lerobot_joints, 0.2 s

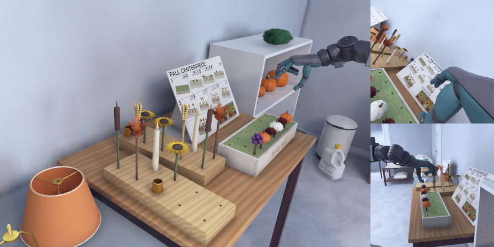R joints 53 87 14 53 -55 -69, 525 -390 263, 38 -2 -93, 92 -5 38, 68, tips 15 6 122, 23 89 123, 6 89 123, -8 31 78, -18 32 70. Torso joints 689. Base. Camera 712 784 579, 14 -89 -42, -98 -19 9
{"j1.pos": 52.7, "j2.pos": 87.4, "j3.pos": 14.4, "j4.pos": 53.1, "j5.pos": -54.6, "j6.pos": -68.7, "grip.pos": 73, "thumb_x.pos": 15.0, "thumb_y.pos": 6.2, "thumb_z.pos": 122.2, "index_x.pos": 23.4, "index_y.pos": 89.1, "index_z.pos": 122.9, "middle_x.pos": 6.5, "middle_y.pos": 89.0, "middle_z.pos": 122.9, "ring_x.pos": -8.2, "ring_y.pos": 31.5, "ring_z.pos": 78.1, "little_x.pos": -18.1, "little_y.pos": 32.3, "little_z.pos": 70.3, "t1.pos": 689.2, "forward.pos": 0.0, "left.pos": 0.0, "turn_left.pos": 0.0}

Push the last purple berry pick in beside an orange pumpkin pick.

{"j1.pos": 52.7, "j2.pos": 87.4, "j3.pos": 14.5, "j4.pos": 53.1, "j5.pos": -54.6, "j6.pos": -68.7, "grip.pos": 73, "thumb_x.pos": 15.1, "thumb_y.pos": 5.5, "thumb_z.pos": 122.2, "index_x.pos": 23.4, "index_y.pos": 89.1, "index_z.pos": 123.2, "middle_x.pos": 6.4, "middle_y.pos": 89.5, "middle_z.pos": 122.9, "ring_x.pos": -8.2, "ring_y.pos": 31.3, "ring_z.pos": 77.7, "little_x.pos": -17.8, "little_y.pos": 32.5, "little_z.pos": 70.8, "t1.pos": 689.2, "forward.pos": 35.4, "left.pos": 27.6, "turn_left.pos": 0.0}
